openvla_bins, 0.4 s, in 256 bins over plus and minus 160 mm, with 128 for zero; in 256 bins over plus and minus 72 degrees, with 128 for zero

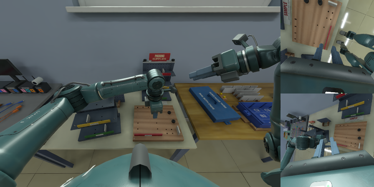R 209 -66 362, -61 17 77, 79 14 59, 20. L 73 101 485, 9 72 68, 6 68 -73, 28. Base. Head 0 42. Camera 642, 0 -74 -67

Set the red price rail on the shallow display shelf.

128 128 128 128 128 128 47 117 183 171 126 126 137 66 128 128 128 128 128
